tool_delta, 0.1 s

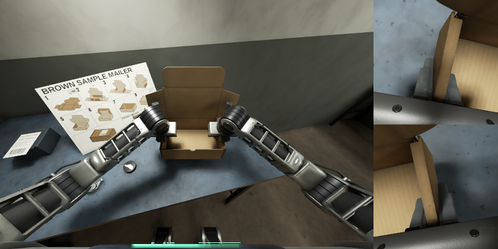R 136 451 331, -1 92 39, 100 0 1, 9. L -94 452 332, 0 92 39, 100 0 1, 9. Base. Head 0 49. Camera 518, 0 75 66, 100 0 0

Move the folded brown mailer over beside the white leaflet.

R500498499500500499491 L500499500500500499491 B500500501 E501500
